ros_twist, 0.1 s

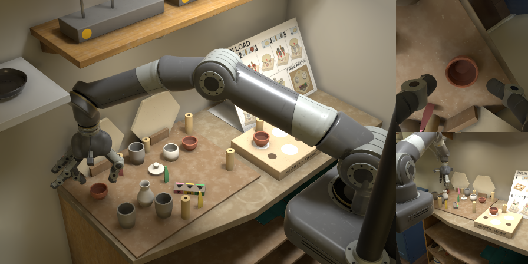R 718 318 89, 0 0 -100, 63 78 0, 65, tips 0 -46 176, 30 119 162, 0 43 178, -30 124 157. Base. Camera -350 920 1163, 58 -55 -60, -69 -73 1

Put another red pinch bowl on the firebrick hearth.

twist: {linear: {x: 0.001, y: 0.005, z: -0.113}, angular: {x: 0.00, y: 0.00, z: 0.00}}
gripper: {position: 0.062}
thumb: {thumb_x: 0.000, thumb_y: 0.024, thumb_z: 0.000}
index: {index_x: 0.000, index_y: 0.000, index_z: 0.000}
middle: {middle_x: 0.000, middle_y: -0.029, middle_z: 0.000}
ring: {ring_x: 0.000, ring_y: 0.000, ring_z: 0.000}
cmd_vel: {linear: {x: 0.000, y: 0.000}, angular: {z: 0.00}}
